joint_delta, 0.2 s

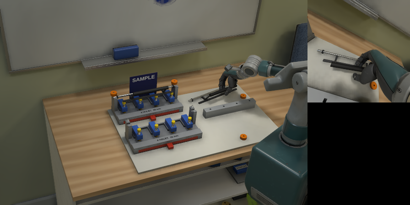R joints 81 75 -90 86 68 -47 51, 601 -446 59, 9 18 -98, 90 -45 0, 28, tips 15 25 125, 24 68 125, 6 68 125, -10 41 66, -21 39 60. Torso joints 566. Camera -320 953 1197, 56 -57 -60, -69 -72 4

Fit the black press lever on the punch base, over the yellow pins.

R489497497496494513506500t500500500i500500500r500500500l500500500
